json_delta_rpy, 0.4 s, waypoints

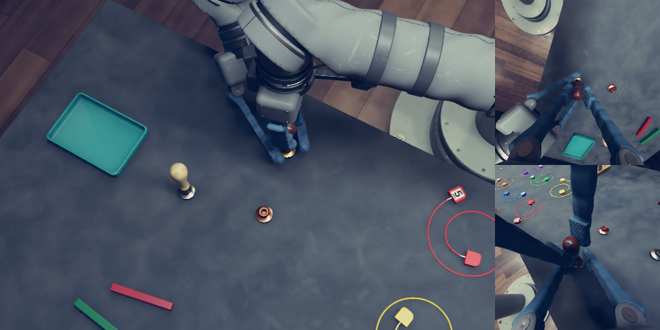R 631 27 19, 7 77 -64, 100 -9 0, 23. L 630 26 78, 0 0 -100, 73 69 0, 20. Camera 840 388 945, -14 -36 -92, -86 50 -6

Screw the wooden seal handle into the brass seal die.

{"right": {"position": {"x": 0.0, "y": -1.9, "z": -3.0}, "rotation": {"roll": -0.3, "pitch": 0.0, "yaw": 0.0}, "grip": 0.39}, "left": {"position": {"x": 0.0, "y": -0.1, "z": 0.0}, "rotation": {"roll": 0.1, "pitch": 0.0, "yaw": 0.0}, "grip": 0.38}}
